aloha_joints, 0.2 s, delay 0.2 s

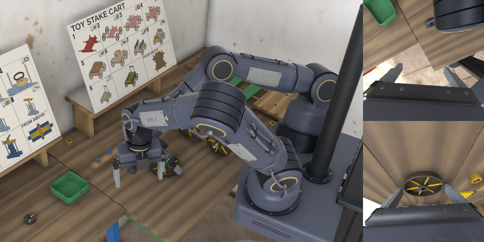R joints -39 87 -2 58 -32 80 -19, 443 63 822, -11 -54 -84, 98 -21 0, 110. L joints 40 24 37 113 -43 54 -23, 402 299 981, 0 0 -100, -71 -71 0, 110. Torso joints 576. Base. Camera -80 1102 1967, 32 -70 -64, -89 -46 6
[0.702, 0.414, 0.637, 1.965, -0.758, 0.946, -0.407, 1.00, -0.682, 1.526, -0.030, 1.007, -0.563, 1.393, -0.337, 1.00, 0.576, 0.000, 0.000, 0.000]

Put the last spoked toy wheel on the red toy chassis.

[0.702, 0.415, 0.637, 1.965, -0.758, 0.946, -0.407, 1.00, -0.679, 1.540, -0.032, 0.999, -0.564, 1.388, -0.337, 0.64, 0.576, 0.000, 0.000, 0.000]
